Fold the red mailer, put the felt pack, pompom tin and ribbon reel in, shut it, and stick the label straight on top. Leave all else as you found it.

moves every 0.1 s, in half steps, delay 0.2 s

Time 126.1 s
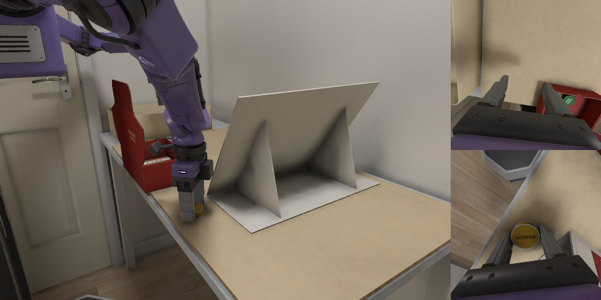C518 R479588397500600500522500598056e474483329 L443548515507600505554500416069e364489549

hold
R500498500500500500497
R500500500
hold
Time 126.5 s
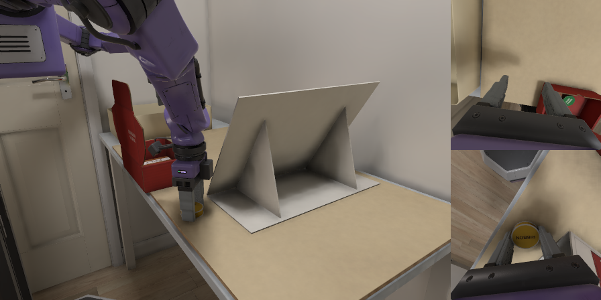C518 R479587397500600500522500598051e474483329 L443548515507600505554500416069e364489549

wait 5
R503466500500514500500
R505430504500530500500
R513402530500556500500
R513394560500576500500
R506400595500586500500
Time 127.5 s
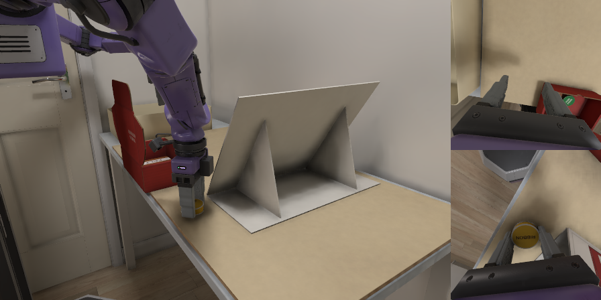C518 R479584397500600500527500596051e473482327 L443548515507600505554500416069e364489549

R493410615500586500500
R477422626500574500500e556512588
R462432629500562500500e556520605
R442448629500544500500
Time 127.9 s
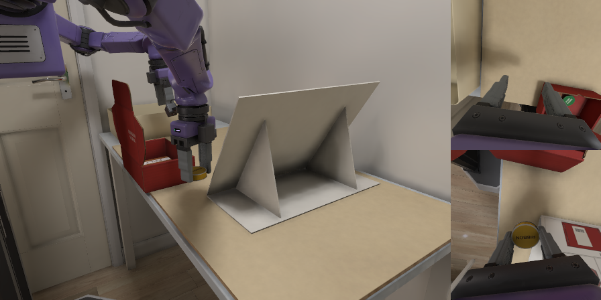C518 R480568409500600500565500576051e477480332 L443548515507600505554501416069e364489549

R427464626500530500500
R410490615
R401512601
R413536572502500501500
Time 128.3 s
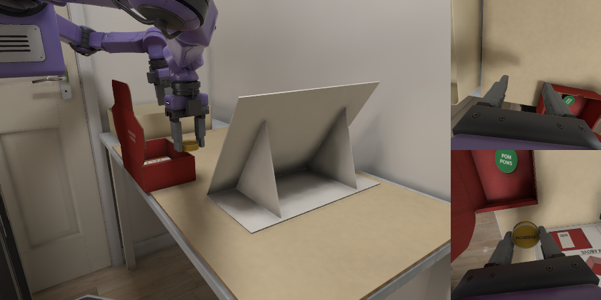C518 R473558429500600500584500554051e485483349 L443548515507600505554501416069e364488549

R435550543502496501500e499544564
R463542519e494536531
R482526507
R494510501
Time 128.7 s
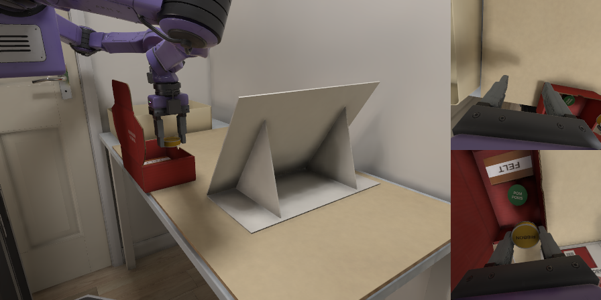C518 R459562443500600499585501552051e488488366 L443548516507600505554500416069e364488549

hold
hold
hold
R500524500
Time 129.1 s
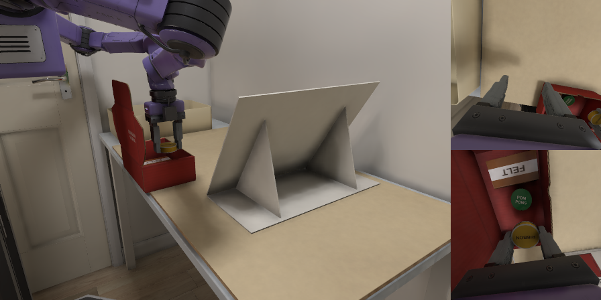C518 R457565443500600500585500553051e488491368 L443548515507600505554501416069e364489549

R500546500
R500568500
R500574500
R501576498
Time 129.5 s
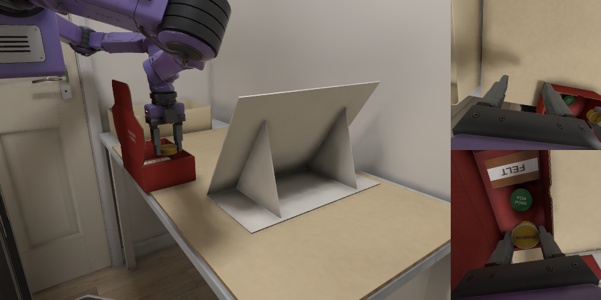C518 R457568444499600500585500553051e487492368 L443548515507600505554500416069e364489549

R500574500
R498564499
R498550499500500500509
R500530500
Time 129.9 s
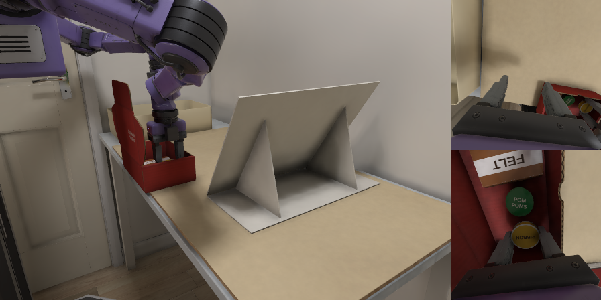C518 R457580444499600500585501553051e486497370 L443548515507600505554500416069e364489549

hold
hold
hold
hold
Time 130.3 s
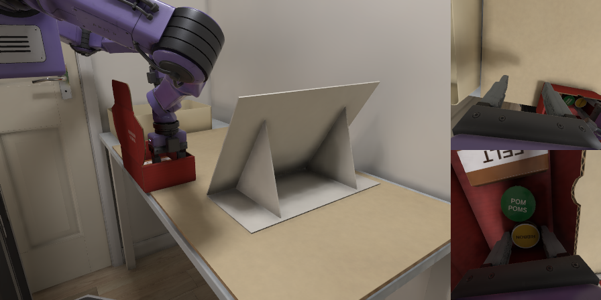C518 R457586444499600500585501553060e485500371 L443548515507600505554500416069e364489549

R500468500e503490492
R500434500500502500503e510476487
R500398500500516500500
R501380498499532502505
R512372494499556504500
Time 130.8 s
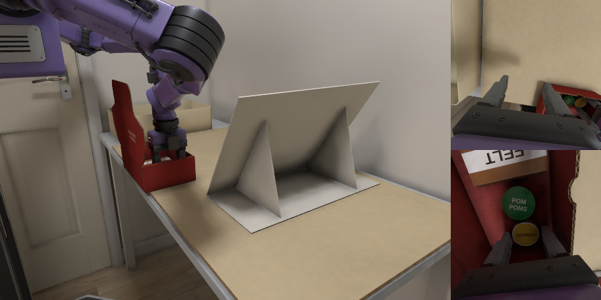C518 R457583444499600500585501553060e485499370 L443548516507600505554500416069e364489549

R526372489498576506504
R544376481498592506500
R559382472498598506503e499462439
R571390463500602503500e492466428
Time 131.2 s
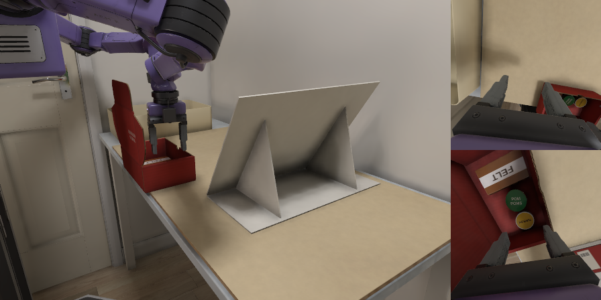C518 R459564443498600500595502531069e487492365 L443548516507600505554500416069e364489549

R579400455500602500503
R588410446502604497500
R595418441505606494500
R600424440508606489500
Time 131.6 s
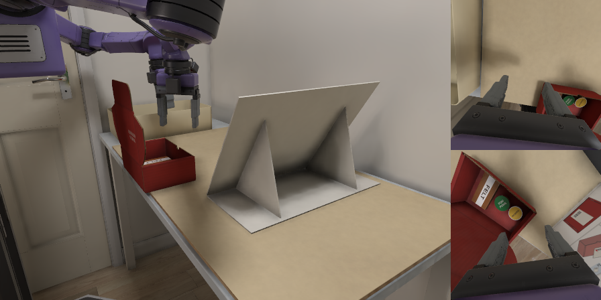C518 R470544437497600502596504471075e486484351 L443548515507600505554500416069e364488549

R603428440510606487500
R608430444514606485500
R607432448515604486500
R597438458517594488500e473484452
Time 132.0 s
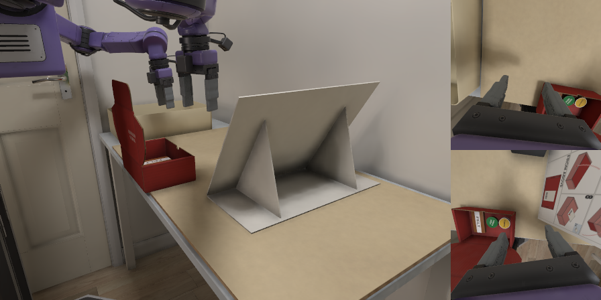C518 R484533429503600506569502428075e483480341 L443548515507600505554500416069e364488549

R580448468516576489500
R552468481510550493500
R527484491
hold
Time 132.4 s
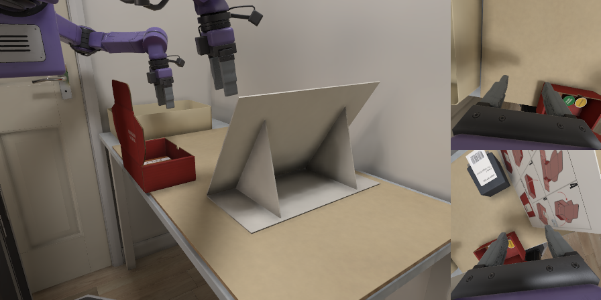C518 R500523421514598511524507403075e478476333 L443548515507600505554500416069e364489549

hold
hold
hold
B496500498
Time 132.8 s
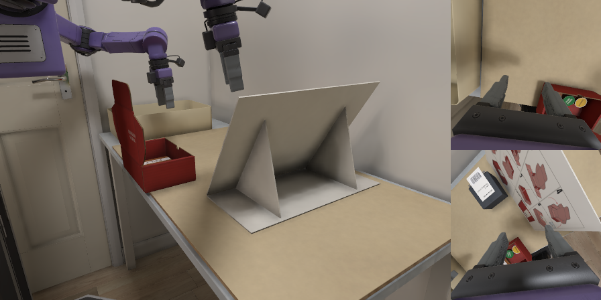C518 R503521420517598511513509401075e478476332 L443548515507600505554500416069e364489549

B483500494
B467500489
B457501486
B457501485
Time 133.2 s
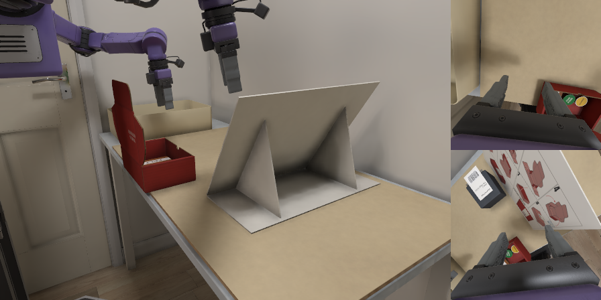C518 R501522418517598510512508401075e475476330 L442548513506600505553500415069e362488547

B466500489
B482500496
hold
hold
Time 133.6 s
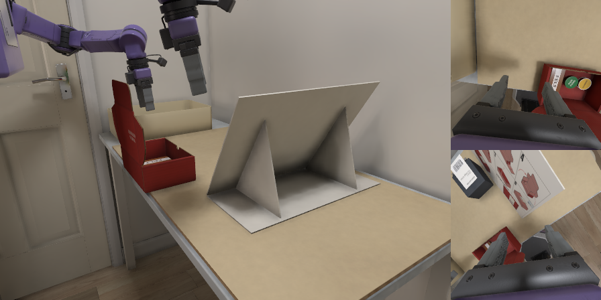C518 R484520403519598511508509401075e457476318 L429547501508600505550501414069e353488539

hold
hold
hold
hold
